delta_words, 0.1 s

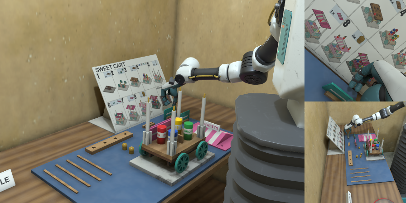R 104 533 1443, 11 98 13, -76 0 66, 22, tips 15 29 124, 24 65 126, 7 65 125, -10 41 66, -21 40 59. Base. Camera 617, 1 34 94, 100 -3 0

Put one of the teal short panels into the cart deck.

R left 1 down 21 away 1 tipaway 0 close 5t500502500i500498500m500498500r500500499l500500500 B500500500
